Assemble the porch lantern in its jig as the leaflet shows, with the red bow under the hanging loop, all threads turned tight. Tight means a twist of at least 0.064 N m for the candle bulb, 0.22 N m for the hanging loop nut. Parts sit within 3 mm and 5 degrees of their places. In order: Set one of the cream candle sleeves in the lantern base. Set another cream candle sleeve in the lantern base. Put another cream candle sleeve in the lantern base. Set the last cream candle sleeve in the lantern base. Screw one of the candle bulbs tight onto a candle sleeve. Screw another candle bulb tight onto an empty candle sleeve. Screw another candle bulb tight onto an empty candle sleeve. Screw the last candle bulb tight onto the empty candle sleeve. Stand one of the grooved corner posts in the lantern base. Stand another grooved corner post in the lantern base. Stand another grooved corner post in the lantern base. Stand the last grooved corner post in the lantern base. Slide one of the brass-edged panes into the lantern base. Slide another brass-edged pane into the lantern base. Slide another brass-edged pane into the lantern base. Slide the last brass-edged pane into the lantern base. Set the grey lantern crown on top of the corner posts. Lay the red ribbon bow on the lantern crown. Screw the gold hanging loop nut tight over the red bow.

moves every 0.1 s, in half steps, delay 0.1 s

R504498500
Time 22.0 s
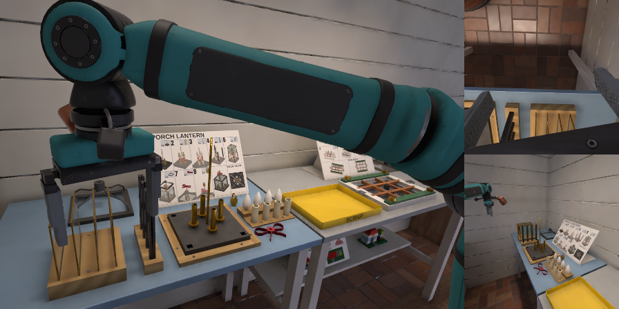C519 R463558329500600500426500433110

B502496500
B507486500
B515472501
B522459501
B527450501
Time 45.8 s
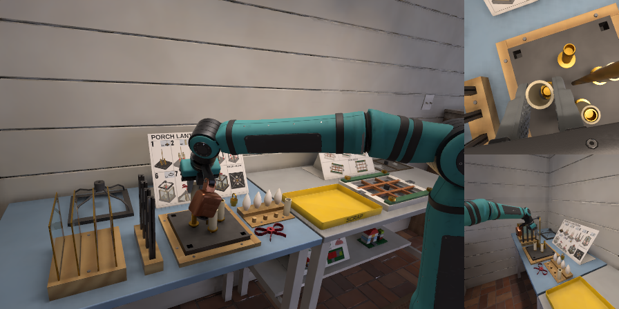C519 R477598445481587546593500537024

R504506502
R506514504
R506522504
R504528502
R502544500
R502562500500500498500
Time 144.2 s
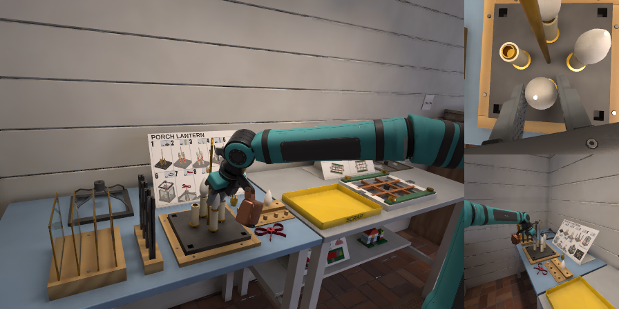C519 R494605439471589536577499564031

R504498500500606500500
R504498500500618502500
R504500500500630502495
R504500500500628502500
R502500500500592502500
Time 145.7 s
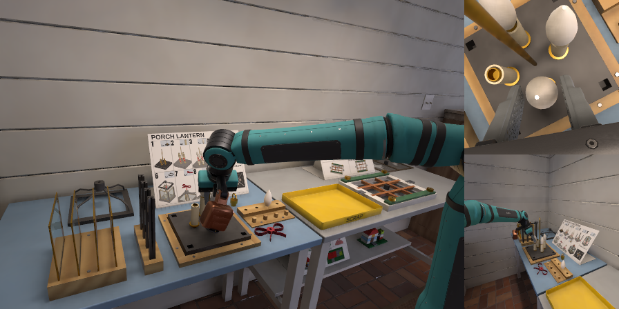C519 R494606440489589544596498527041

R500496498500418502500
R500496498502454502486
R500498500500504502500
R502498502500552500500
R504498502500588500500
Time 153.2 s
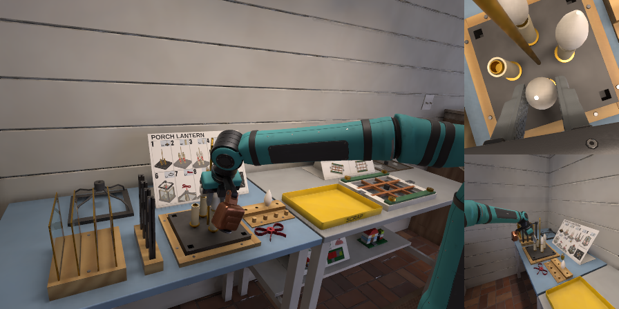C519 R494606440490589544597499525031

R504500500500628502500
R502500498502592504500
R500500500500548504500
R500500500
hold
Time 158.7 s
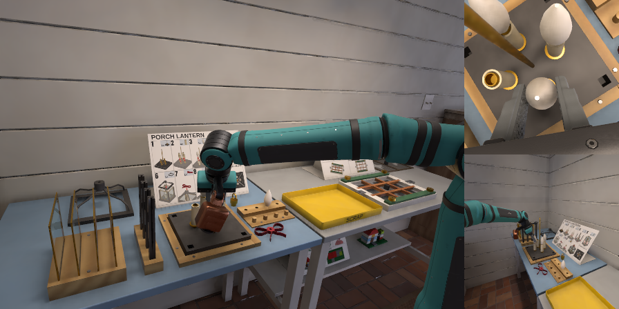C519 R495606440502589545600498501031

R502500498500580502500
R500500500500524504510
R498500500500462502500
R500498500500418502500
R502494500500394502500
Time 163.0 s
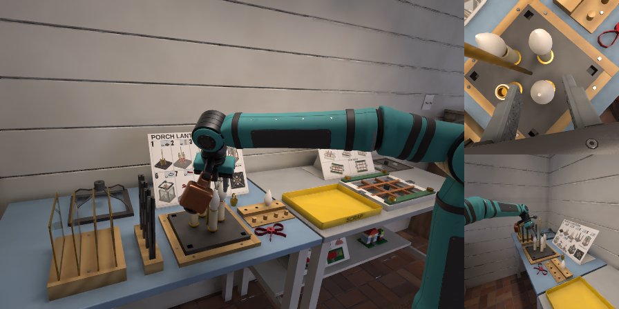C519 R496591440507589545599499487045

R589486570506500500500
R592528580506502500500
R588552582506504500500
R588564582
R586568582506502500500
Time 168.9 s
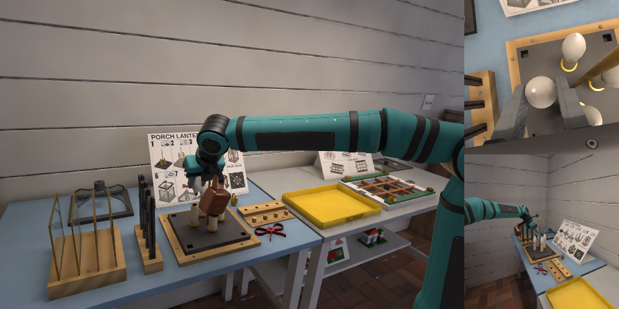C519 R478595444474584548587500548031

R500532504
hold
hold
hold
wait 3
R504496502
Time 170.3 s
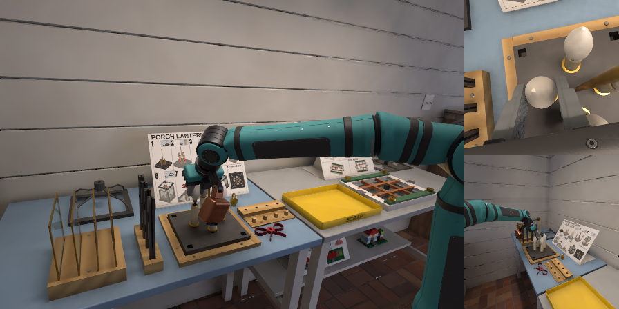C519 R478601445473584548587500549031

R504516500500504502500
R504510502500530502500
R506502502500562502500
R506500502500590500500
R506500500500596502500
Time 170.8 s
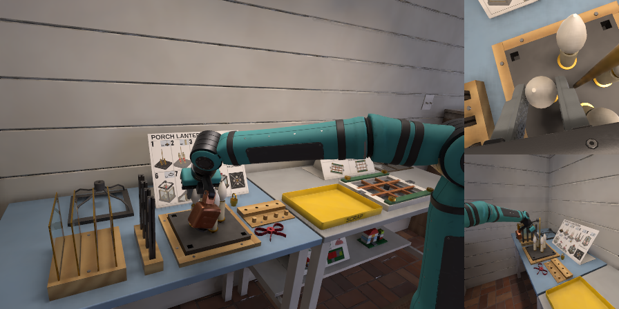C519 R478604445484584553596500528031

R504500500500568502500
R502500500500528502510
R500500502498466502500
R498498502498416502500
R500494500498390502500
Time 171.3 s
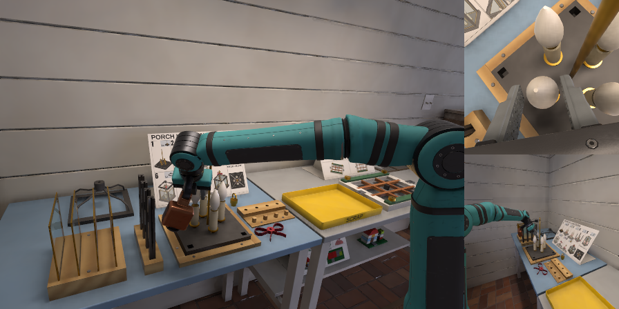C519 R478605445498584555600500503041

R500494498500390502500
R498496498500412502500
R500498498502448502500
R500496498500492502486
R504498500500540502500
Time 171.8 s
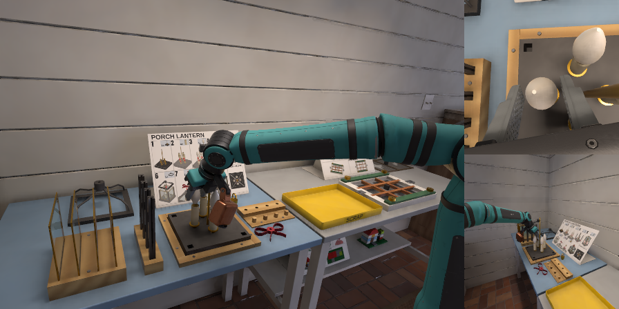C519 R477604445465583543578500563041

R504498502498576500500
R506498502500604500500
R506498500500616502500
R504498500500592502495
R502498500500550504510
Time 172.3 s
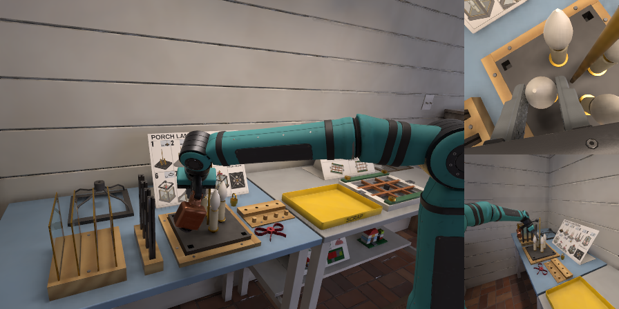C519 R478604445498583555600500505031

R500498500500482504500
R498498500500426504500
R500496500500394502500
R500494498500390502500
R498496498500406502500
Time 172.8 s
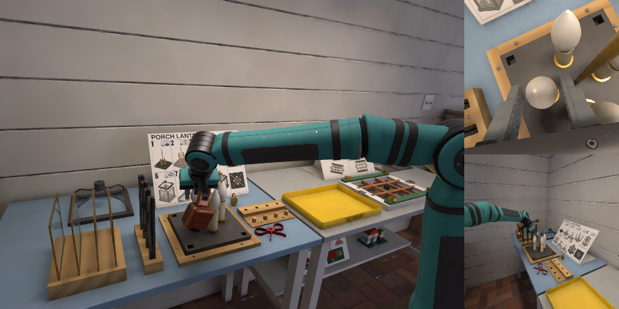C519 R478604445481584552594500534041

R498496498500440502500
R500496500500482502486
R504498500500532500500
R504498502498570500500
R506498500498600500500
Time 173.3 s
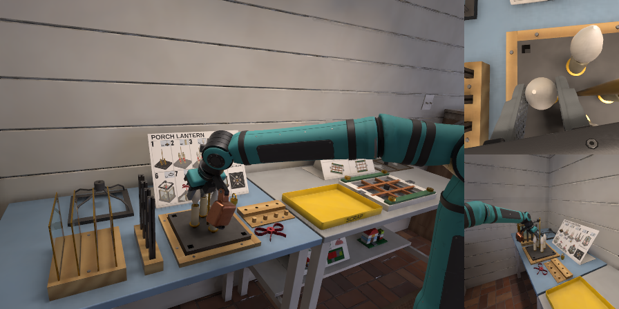C519 R478604445470583546584500554031

R506498500500616502500
R504498500500598502495
R502498498500560502510
R500500500498494504500
R498500500498434504500
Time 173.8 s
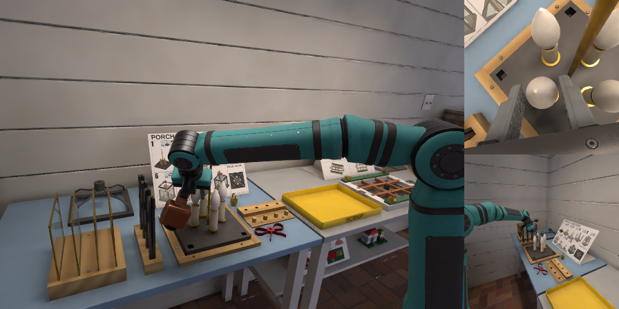C519 R478604445505583555600500492041

R500496500500398502500
R500494498500390502500
R500496498500400502500
R500496498500434502500
R502494500500472502486
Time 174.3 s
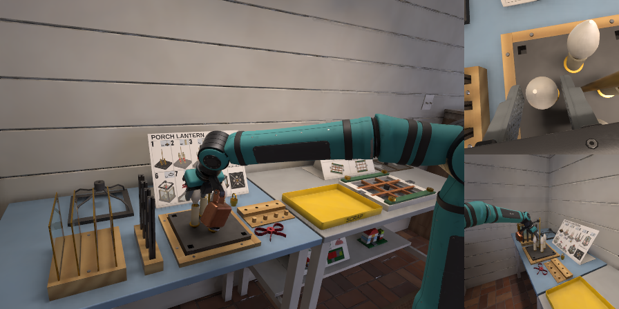C519 R478605445469584544582500557041

R502496500500524502500
R504498502500562500500
R504500502500596500500
R504500500500614502500
R504500500500606502495
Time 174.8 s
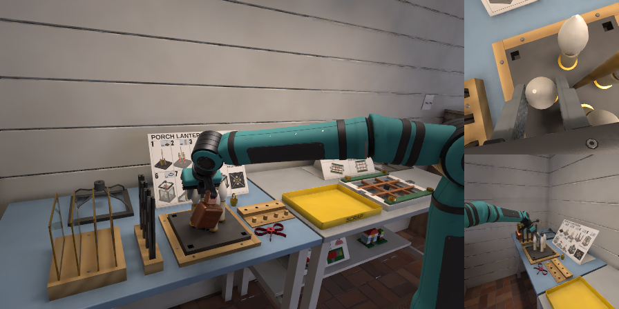C519 R478604445484584552596500530031

R502500500500568502500
R500500500500508504510
R498500500498444504500
R500498500498402504500
R502494498500390502500
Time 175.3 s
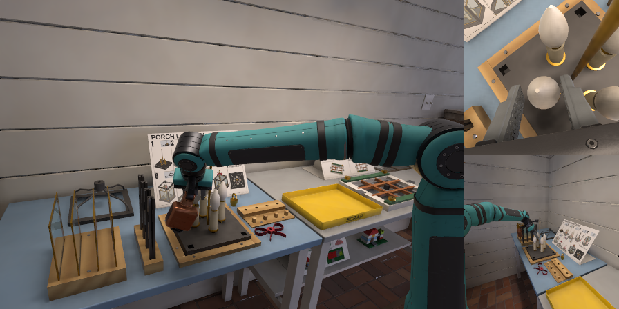C519 R478605445494584554599500510041

R500494498500396502500
R498496498502426502500
R500496500500464502486
R502496500500514502500
R504498500498556500500
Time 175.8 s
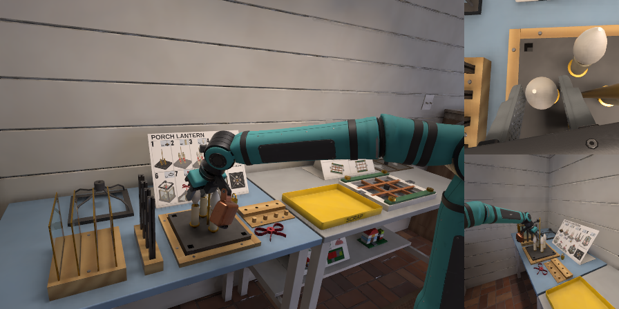C519 R478604445465583542577500563031

R504498502500590500500
R504498500500612500500
R504498500500610502495
R504498500500576504500
R502498500500524504510
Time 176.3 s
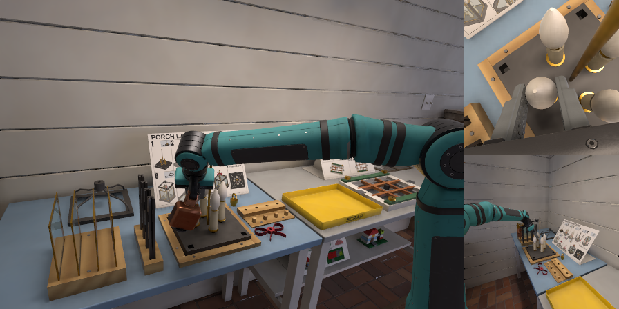C519 R479604445501584555600499499031

R498498500500458504500
R498498500498410502500
R500496498500390502500
R500494498500392502500
R498496498500418504500
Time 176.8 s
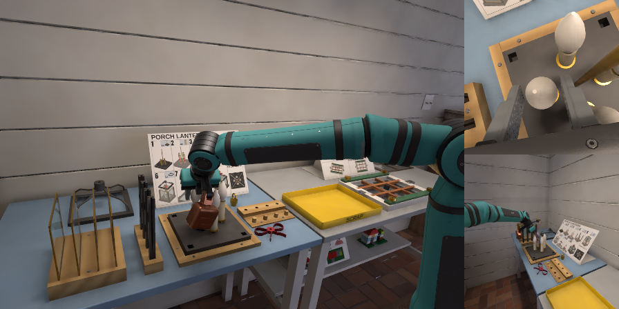C519 R478605445478584550592500540041

R500496500500454502486
R502496500500504502500
R504498500500550500500
R504498500500584500500
R506498500500608500495
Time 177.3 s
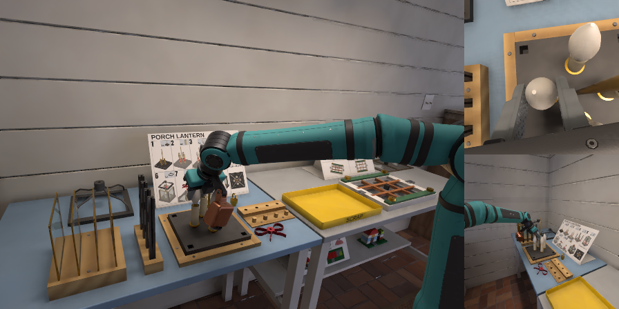C519 R478604445473584548587500550031

R506498500500614502500
R504498498500584504500
R502498500500536504510
R498500500498468504500
R498500500498416502500
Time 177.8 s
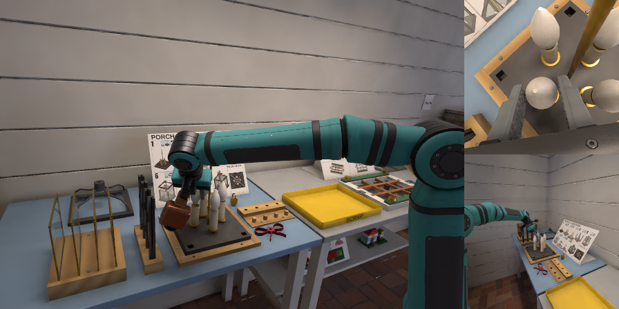C519 R478605445504583555600500493041

R500496498500392502500
R500494498500392502500
R498496498500414502500
R500496500500448502500
R502496500500492502486
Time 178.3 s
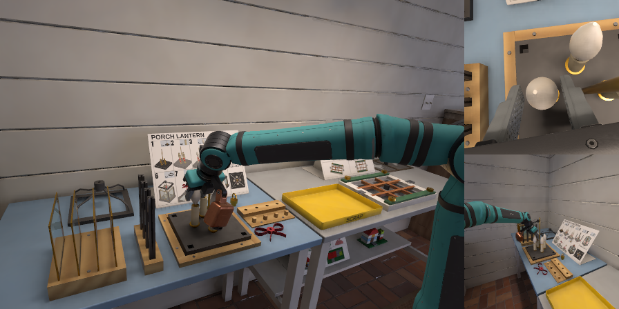C519 R477605445467584544580500560041

R504496500500540502500
R504498500500576500500
R506498500500604500500
R506498500500616502500
R504498500500592502495
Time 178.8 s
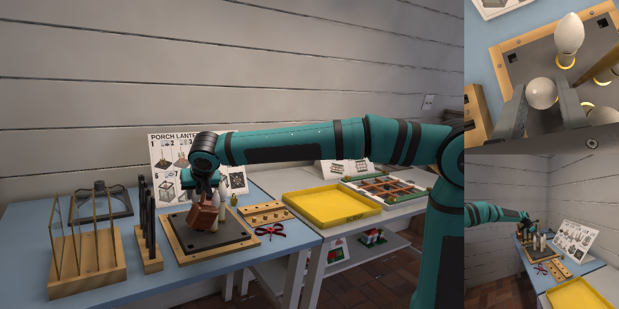C519 R478604445488584554597500523031

R502498500500552502500
hold
hold
hold
R498500500500458502510
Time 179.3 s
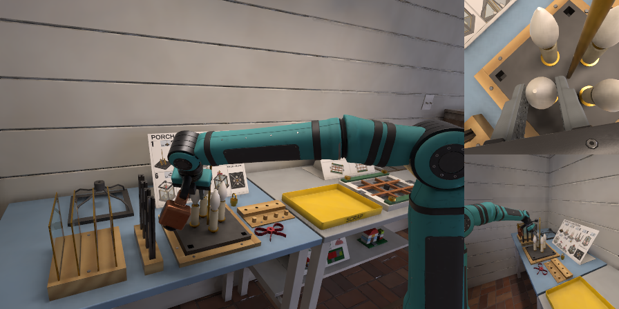C519 R479604445505583555600500491031

R496500498498414502500
R500496498498388504500
R502492498500390504500
R500494498500412504500
R500496500502448502500
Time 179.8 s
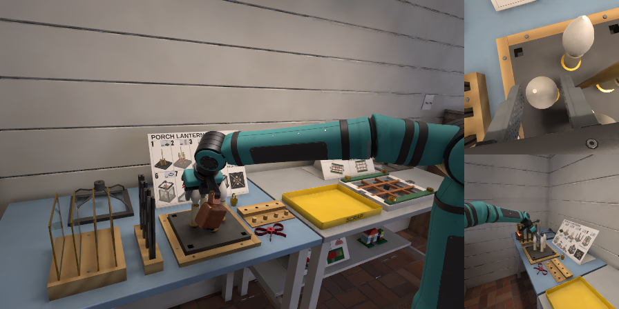C519 R478605445472584547586500551041

R502496500500494502486
R504498500500542500500
R504500500498576500500
R504500500500604500500
R506500500500616502495
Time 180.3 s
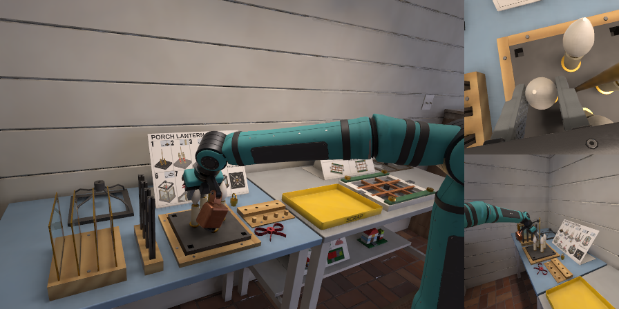C519 R478605445478584550592500539031

R504500500500592502500
R502500500500548504510
R500500500498482504500
R498500500498426504500
R500494498500394502500
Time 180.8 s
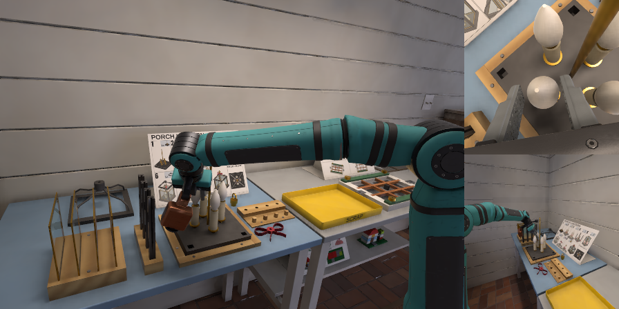C519 R478605445500584555600500501041

R500492498500390502500
R498496498500406502500
R500496500500440502500
R502496500500482502486
R504496500500532502500
